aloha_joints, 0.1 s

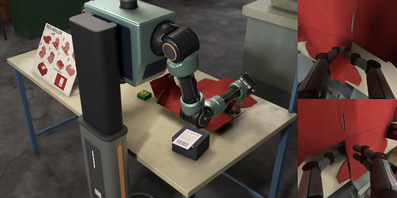R joints 10 1 87 31 -84 -84, 524 -125 37, 21 50 -84, 5 85 52, 33, tips 0 -30 145, 12 20 146, -12 21 147. L joints 11 0 85 29 -83 -87, 529 129 29, 22 -47 -85, 0 87 -48, 0, tips 0 3 141, 12 -8 147, -12 -10 148. Torso joints 766. Base. Camera -774 -1050 1048, 56 64 -52, 75 -66 -3
[0.189, 0.005, 1.489, 0.503, -1.442, -1.524, 0.00, 0.000, 0.003, 0.141, 0.012, -0.008, 0.147, -0.012, -0.010, 0.148, 0.179, 0.015, 1.514, 0.546, -1.462, -1.460, 0.26, 0.000, -0.030, 0.145, 0.012, 0.020, 0.146, -0.012, 0.021, 0.147, 0.766, 0.000, 0.000, 0.000]

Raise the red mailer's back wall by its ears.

[0.191, 0.003, 1.467, 0.499, -1.437, -1.528, 0.00, 0.000, -0.016, 0.130, 0.012, 0.016, 0.134, -0.012, 0.017, 0.134, 0.172, 0.061, 1.609, 0.650, -1.527, -1.286, 0.24, 0.000, -0.025, 0.146, 0.012, 0.021, 0.146, -0.012, 0.020, 0.147, 0.765, 0.000, 0.000, 0.000]
